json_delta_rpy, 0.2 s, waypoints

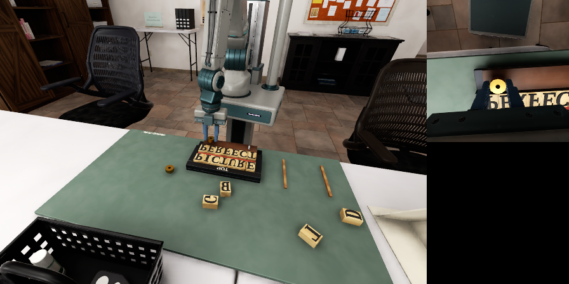R 358 12 63, 0 0 -100, -19 98 0, 29. Base. Camera 927 263 476, -75 -32 -57, -40 92 1

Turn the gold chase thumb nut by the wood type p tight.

{"arm": {"position": {"x": -0.3, "y": 0.1, "z": 0.7}, "rotation": {"roll": 0.0, "pitch": 0.0, "yaw": -31.4}, "grip": 0.00}, "base": {"forward": -0.1, "left": 0.0, "turn_left": 0.0}}
